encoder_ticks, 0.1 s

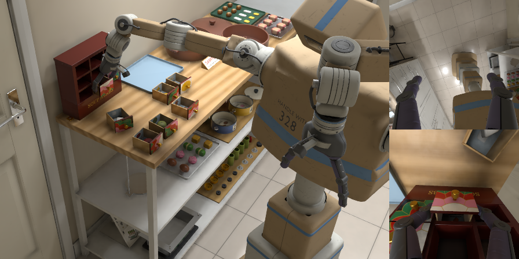R joints 35 81 -15 26 -68 -24 5, 211 -856 110, 11 -37 -92, 96 26 1, 72, tips 0 -45 146, 0 44 147. L joints 162 -2 -146 77 -68 81 -125, 365 187 458, 0 0 -100, 0 -100 0, 126, tips 0 75 146, 0 -74 147. Torso joints 587. Base. Camera 1052 530 1158, -55 -56 -62, -73 68 4
2451,2971,1872,2343,1279,1770,2110,72,0,-45,146,0,44,147,3892,2028,382,2925,1273,2967,623,126,0,75,146,0,-74,147,587,0,0,2048

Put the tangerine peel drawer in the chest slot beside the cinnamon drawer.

2452,2971,1872,2342,1279,1769,2109,90,0,-54,146,0,52,147,3892,2028,382,2925,1273,2967,623,126,0,75,146,0,-74,147,587,0,0,2048
